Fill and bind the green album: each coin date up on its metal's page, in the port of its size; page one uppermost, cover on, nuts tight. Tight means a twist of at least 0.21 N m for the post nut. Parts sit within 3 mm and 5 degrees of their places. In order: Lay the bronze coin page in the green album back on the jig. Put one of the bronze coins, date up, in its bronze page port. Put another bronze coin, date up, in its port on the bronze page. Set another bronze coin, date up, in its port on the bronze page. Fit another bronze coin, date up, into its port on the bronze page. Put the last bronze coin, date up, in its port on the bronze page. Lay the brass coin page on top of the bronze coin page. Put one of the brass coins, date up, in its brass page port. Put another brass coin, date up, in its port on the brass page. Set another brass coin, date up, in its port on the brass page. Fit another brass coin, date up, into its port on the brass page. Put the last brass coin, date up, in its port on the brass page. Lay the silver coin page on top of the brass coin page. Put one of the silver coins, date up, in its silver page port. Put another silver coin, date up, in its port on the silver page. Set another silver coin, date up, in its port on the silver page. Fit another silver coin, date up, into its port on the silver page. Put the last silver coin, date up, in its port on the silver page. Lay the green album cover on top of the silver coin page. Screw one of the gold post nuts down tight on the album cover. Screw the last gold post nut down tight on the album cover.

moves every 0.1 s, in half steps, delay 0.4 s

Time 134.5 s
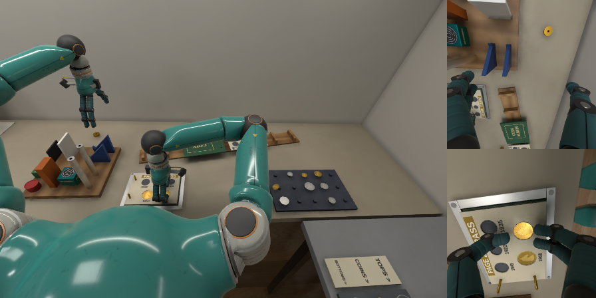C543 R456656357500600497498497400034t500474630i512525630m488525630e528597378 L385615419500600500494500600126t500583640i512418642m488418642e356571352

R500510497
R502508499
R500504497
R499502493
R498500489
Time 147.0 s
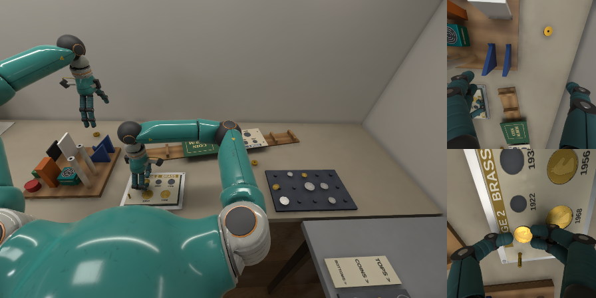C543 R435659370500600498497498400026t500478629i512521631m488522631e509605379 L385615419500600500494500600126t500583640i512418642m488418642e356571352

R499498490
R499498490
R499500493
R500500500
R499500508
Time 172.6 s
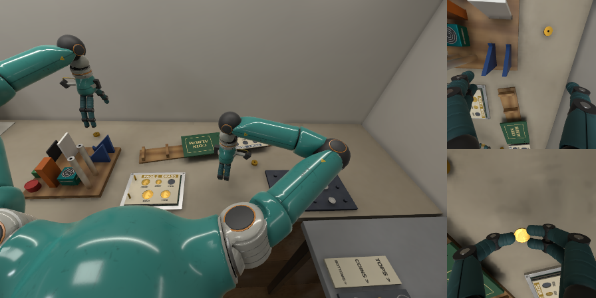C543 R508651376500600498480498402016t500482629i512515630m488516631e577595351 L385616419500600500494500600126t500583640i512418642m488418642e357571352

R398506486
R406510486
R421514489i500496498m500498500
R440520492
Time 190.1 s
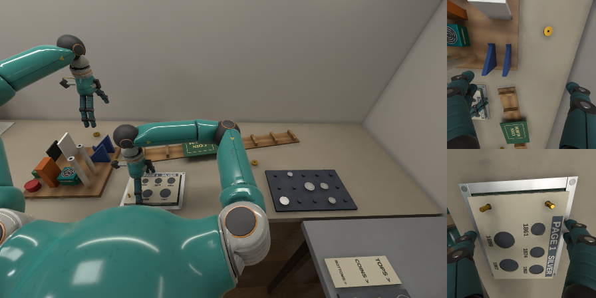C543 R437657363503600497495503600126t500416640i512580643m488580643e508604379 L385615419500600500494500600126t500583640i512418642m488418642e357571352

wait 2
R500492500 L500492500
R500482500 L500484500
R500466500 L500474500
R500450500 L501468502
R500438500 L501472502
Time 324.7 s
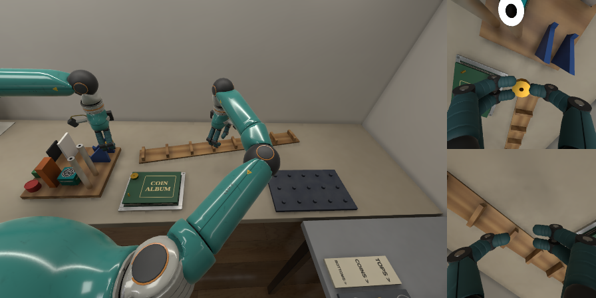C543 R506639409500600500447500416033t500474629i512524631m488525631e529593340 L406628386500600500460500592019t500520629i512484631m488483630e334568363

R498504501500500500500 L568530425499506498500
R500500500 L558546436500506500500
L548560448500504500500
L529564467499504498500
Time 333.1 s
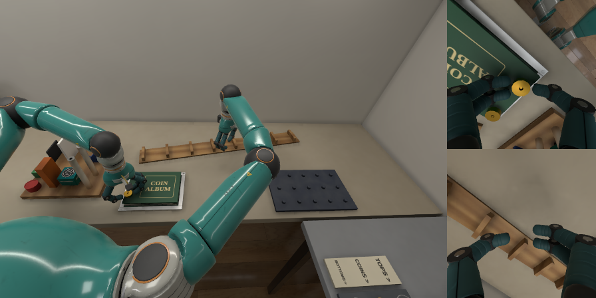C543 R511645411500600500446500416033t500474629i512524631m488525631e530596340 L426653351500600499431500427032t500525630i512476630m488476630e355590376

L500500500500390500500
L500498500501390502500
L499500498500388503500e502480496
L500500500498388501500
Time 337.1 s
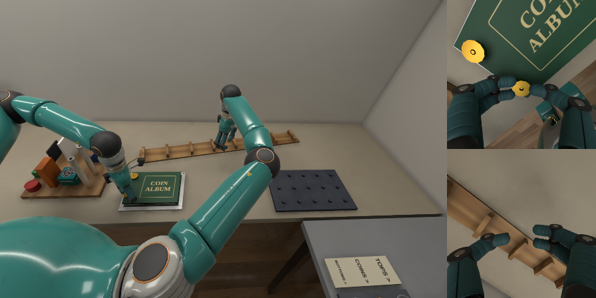C543 R512645411500600500446500416033t500474629i512524631m488525631e530596340 L427653352500600499558499418019t500520629i512484630m488483630e356585375

L498502501499612498500
L498502501499612498500e498508501
L498502501500610500500
L498502501502610499500
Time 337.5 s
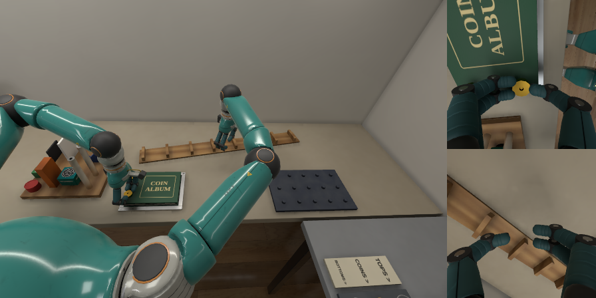C543 R512645411500600500446500416033t500474629i512524631m488525631e530596340 L427653351500600500479500402019t500520629i512484630m488483630e356589375

L498502501499612498500
L498502501499606498500t500495498i500503499m500504499e498512501
L500502503500568500500t500498500i500501500m500501500
L500502503500528500500t500501500i500499500m500499500
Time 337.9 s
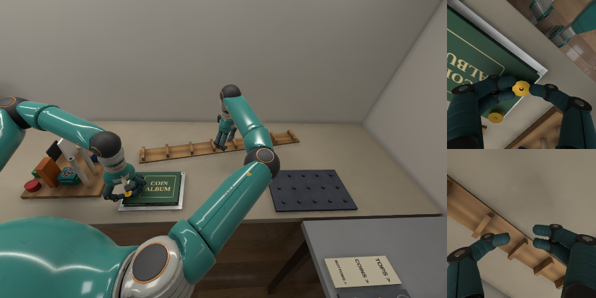C543 R511645411500600500446500416033t500474629i512524631m488525631e530596340 L427653351500600499414500448019t500520629i512484630m488483630e356591376

Lt500503500i500498500m500498500
Lt500504500i500496500m500497500
L500500500500500500500t500504500i500496500m500496500
Li500496500
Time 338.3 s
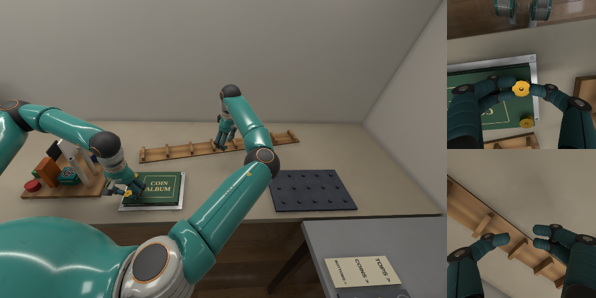C543 R511645411500600500446500416033t500474629i512524631m488525631e530596340 L426653351500600499401500515020t500520629i512484630m488483630e355593376

Li500496500m500497500
L500500500500492500500
L501500502500454500500
L501500502500412500500
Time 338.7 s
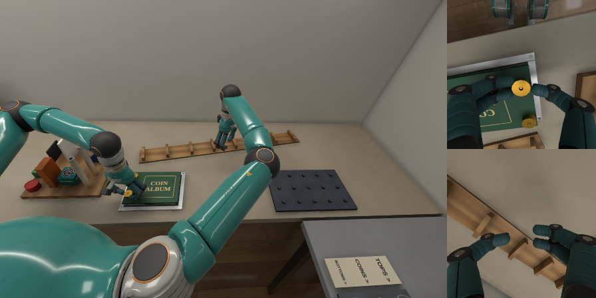C543 R511645411500600500446500416033t500474629i512524631m488525631e530596340 L426654352500600499402500518027t500524629i512481630m488480631e355594376

L500500500501392502500e503484497
L499500498501388502500
L500500500500388500500
L500500500500388500500e499488498
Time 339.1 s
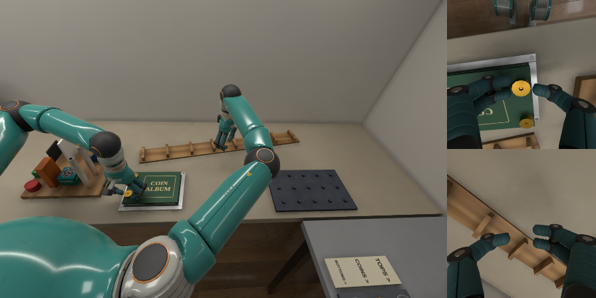C543 R511645411500600500446500416033t500474629i512524631m488525631e530596340 L426654352500600499400500505031t500525629i512477630m488477631e355593376

L500500500498388501500
L500500500498388501500e502484496
L498500501501388502500
L500498500501388502500
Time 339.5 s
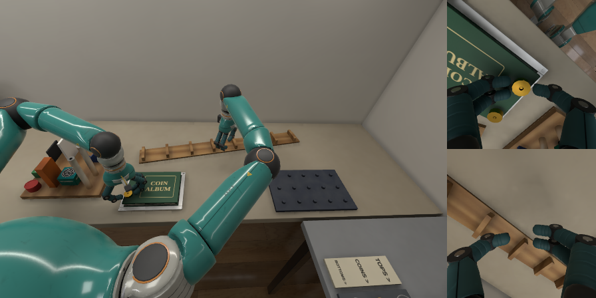C543 R512645411500600500446500416033t500474629i512524631m488525631e530596340 L426654352500600500427500431032t500525629i512477630m488477631e355591376

L500500500500388500500e499482496
L500500500500388500500
L500500500500388500500
L500500500500388503500e502480496
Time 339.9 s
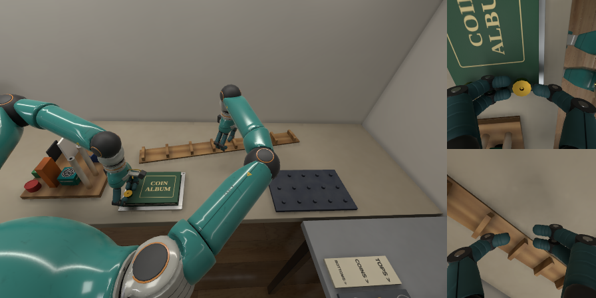C543 R511645411500600500446500416033t500474629i512524631m488525631e530596340 L426654352500600499501499400032t500525629i512477630m488477631e355588375

L500500500500388503500
L500500500501386502500
L500500500500386500500
L500500500500388500500e500480494
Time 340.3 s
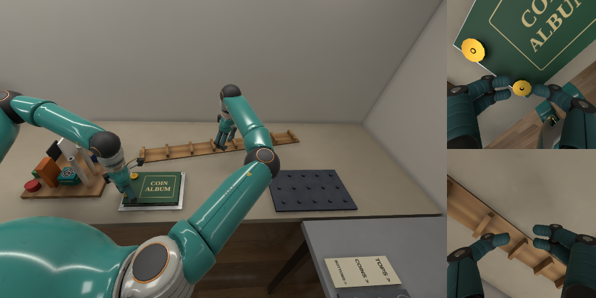C543 R511645411500600500446500416033t500474629i512524631m488525631e530596340 L426654352501600499574499433032t500525629i512477630m488477631e355585374

L500500500500388500500
L502500499501388502500
L500502500500388503500e506484495
L500500500498388501500
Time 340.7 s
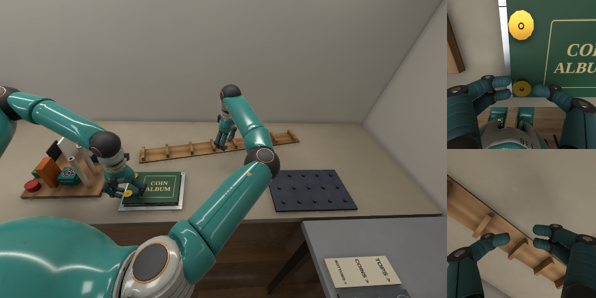C543 R511645411500600500446500416033t500474629i512524631m488525631e530596340 L426653352500600499600500510032t500525629i512477630m488477631e356581373

L500498500500388500500e502474490
L500498500501388502500t500494500i500504500m500504500
L500500500501388502500t500493500m500505500
L500502500500388500500i500504500m500505500
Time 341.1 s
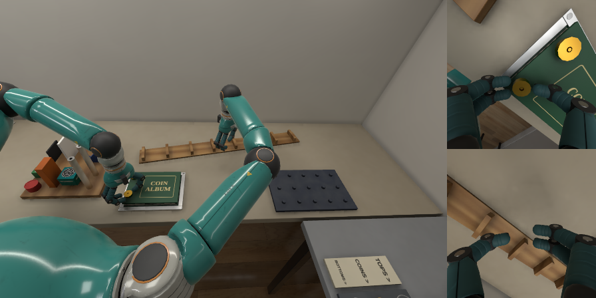C543 R511645411500600500446500416033t500474629i512524631m488525631e530596340 L426654352500600500561500579032t500525629i512477630m488477631e357577372

L500500500500388500500t500499500i500504500m500505500e505478490
L499500498498402501500t500503500i500504501m500505500
L499500498500478500500i500504501m500500499
L500500500500562500500t500498499i500500499m500501499
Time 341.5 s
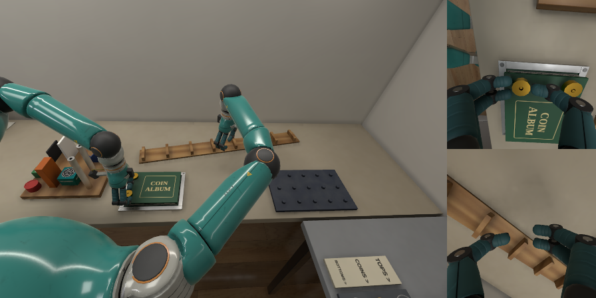C543 R511645411500600500446500416033t500474629i512524631m488525631e530596340 L426653352500600500483500599025t500521629i512479630m488479631e358572370

L498500501499604498500t500495498i500501498m500503498e494520508
L500500500499612498500i500501498
L500500500502612499500i500503498m500504498
L500500500502612499500t500496498i500504498m500504498
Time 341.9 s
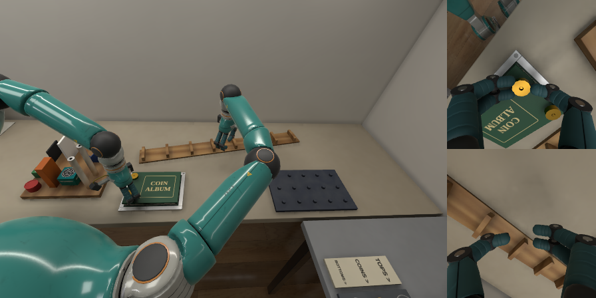C543 R512645411500600500446500416033t500474629i512524631m488525631e530596340 L426654351500600500433500574022t500522630i512483631m488483631e358569369

L500500500500612500500t500498499i500502500m500503499e498518507
L500500500500612500500t500497499
L500500500499612498500t500497498i500503499m500504498e497516505
L500502500499612498500t500496498
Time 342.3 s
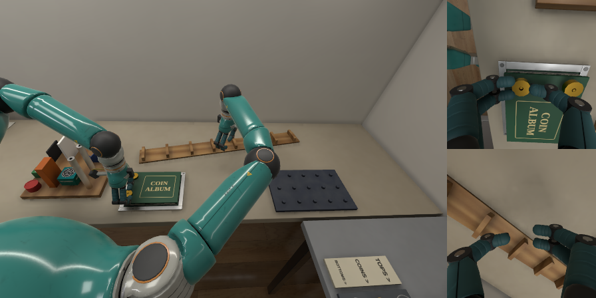C543 R511645411500600500446500416033t500474629i512524631m488525631e530596340 L426654352500600499505501600020t500520629i512483630m488483630e357574371

L500500500500612497500m500504498
L500500500502612499500t500494498i500505499m500506498e497518505
L498500501500612500500
L500500500500612500500e498512504
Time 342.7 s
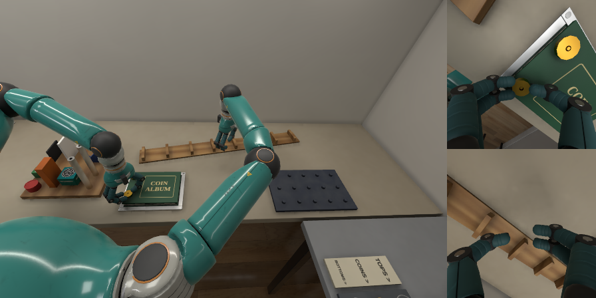C543 R512645411500600500446500416033t500474629i512524631m488525631e530596340 L426654352500600499577501564020t500520629i512483630m488483630e356578373

L500502500499612498500
L500502500499612498500
L500502500499612498500e495514504
L500502500500612497500
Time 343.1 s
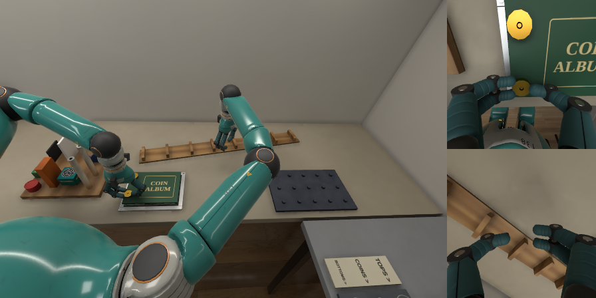C543 R511645411500600500446500416033t500474629i512524631m488525631e530596340 L426653352500600500599500487019t500520629i512484630m488484630e356582374

L500502500500612497500
L500502500499612498500
L500502500500612500500e500512503
L500502500500612500500
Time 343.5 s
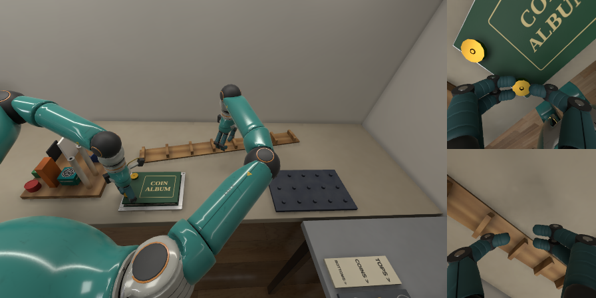C543 R511645411500600500446500416033t500474629i512524631m488525631e530596340 L426653352500600499558500419019t500520629i512484630m488484631e356585375

L500502500499612498500
L498502501499612498500e498512501
L498502501500612500500
L500502500500612500500
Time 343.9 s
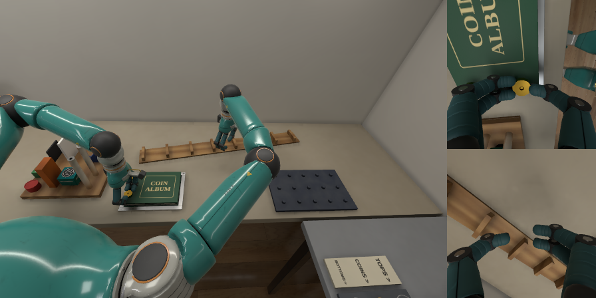C543 R511645411500600500446500416033t500474629i512524631m488525631e530596340 L426653352500600500480500402019t500520629i512484630m488484631e356588375

L500502500499612498500
L498502501499606498500t500495498i500503499m500505498e498512501
L498502501500570500500t500498499i500501499m500502499
L498502501501528502500t500501500i500499500m500499500
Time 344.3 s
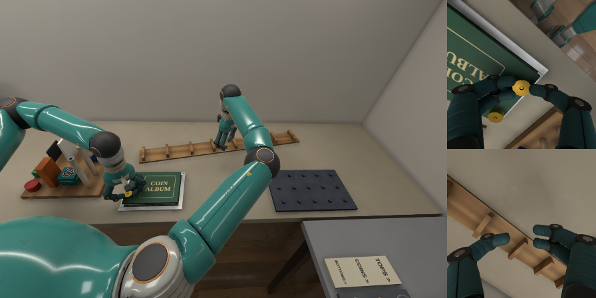C543 R512645411500600500446500416033t500474629i512524631m488525631e530596340 L426654352500600500415500448019t500520629i512484631m488484631e355591376

Lt500502500i500498500m500498500
Lt500504500i500497500m500496500
L500500500500500500500t500505501i500496500m500495500
Lt500503500i500494500m500495500
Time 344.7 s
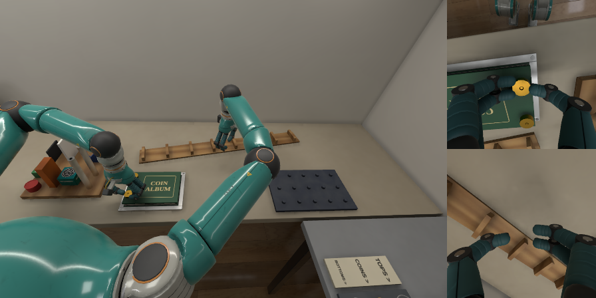C543 R511645411500600500446500416033t500474629i512524631m488525631e530596340 L426654352501600499401501515019t500520629i512483631m488484631e355594376

Li500496500
hold
L500500500500492500500
L500500500500454500500
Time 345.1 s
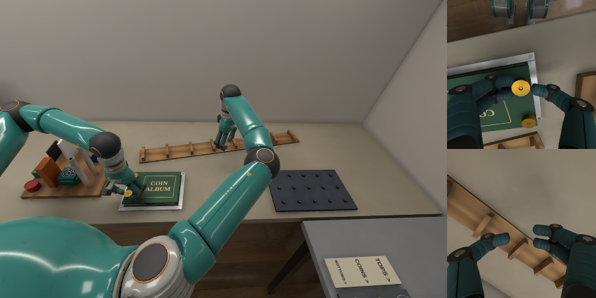C543 R511645411500600500446500416033t500474629i512524631m488525631e530596340 L426654352500600500402500518027t500523629i512480631m488480631e355594376

L500500500500414500500
L500500500500394500500e500484497
L500500500498388501500
L500500500498388501500
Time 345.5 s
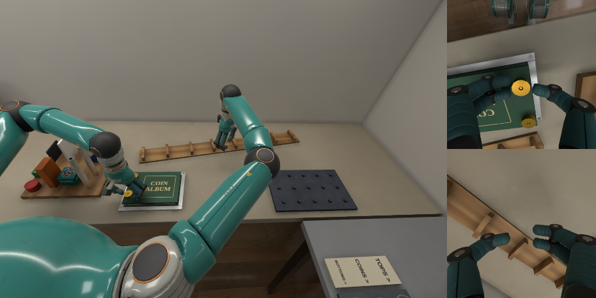C543 R511645411500600500446500416033t500474629i512524631m488525631e530596340 L426654352500600500401500516031t500525629i512476631m488477631e355594376

L500500500500388500500e500486497
L500500500501388502500
L500500500501388502500
L500500500498388501500e497484497
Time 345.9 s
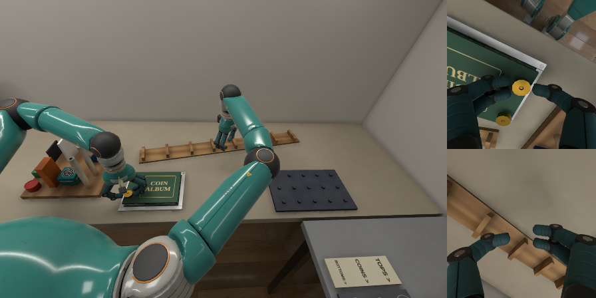C543 R511645411500600500446500416033t500474629i512524631m488525631e530597340 L426654352500600499415500448031t500525629i512476631m488477631e355591376

L500500500500386500500
L500500500501386502500
L502500499501388502500e500482497
L500500500500388500500
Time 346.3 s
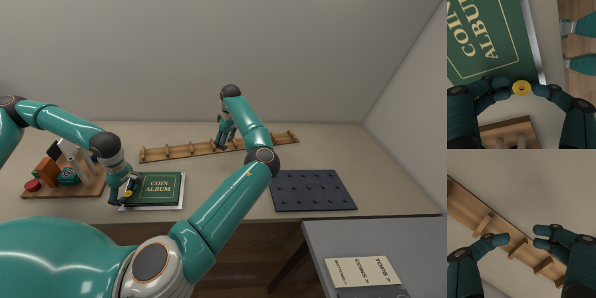C543 R511645411500600500446500416033t500474629i512524631m488525631e530596340 L426654352500600500480500402031t500525629i512476631m488477631e356589375

L500500500500388500500
L500500500498388501500e503480495
L500500500498388501500
L500498500501388502500
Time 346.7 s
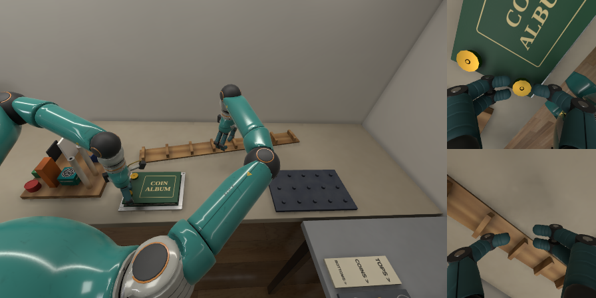C543 R511645411500600500446500416033t500474629i512524631m488525631e530596340 L426654352500600500559500419031t500525629i512476631m488477631e356585375

L500500500501388502500
L500500500500388500500
L500500500498388501500e502478493
L500500500498388501500
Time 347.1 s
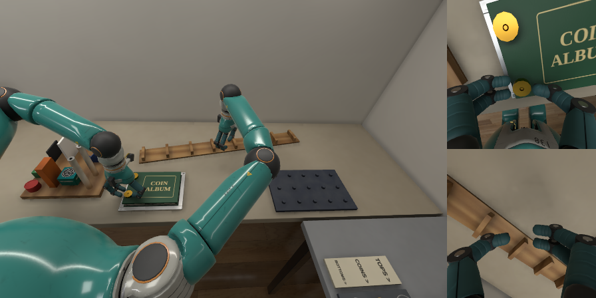C543 R511645411500600500446500416033t500474629i512524631m488525631e530596340 L426654352500600499599500489031t500525629i512476631m488477631e356581374

L500500500501388502500
L500500500501388502500
L500500500500388500500t500494500i500504500m500504500e503478492
L500500500500388500500t500493500i500505500m500505500
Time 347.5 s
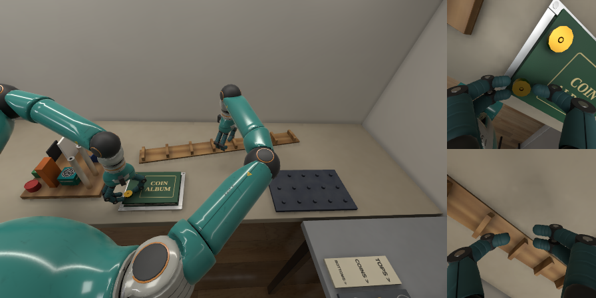C543 R511645411500600500446500416033t500474629i512524631m488525631e530596340 L426654352500600499576500565031t500525629i512476631m488477631e356578373

L500500500498388501500i500505500m500505500
L500500500498388501500t500502500i500505500m500505500e508480491
L499500498501404502500i500502500m500502500
L499500498500480500500t500500499i500501499m500501499
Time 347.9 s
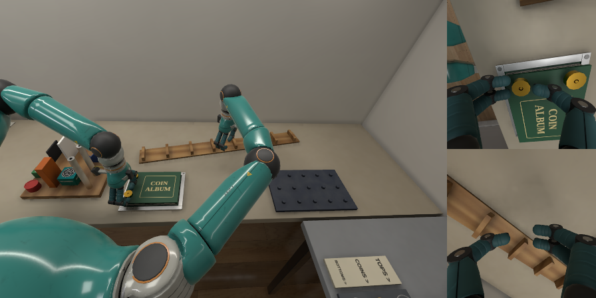C543 R511645411500600500446500416033t500474629i512524631m488525631e530596340 L426654352501600500504500600030t500524629i512477631m488477631e357574371

L500500500500562500500t500496498i500502498m500502498
L500500503500602500500e497520508
L500500500500612500500t500498499
L500500500499612498500t500498499m500503499
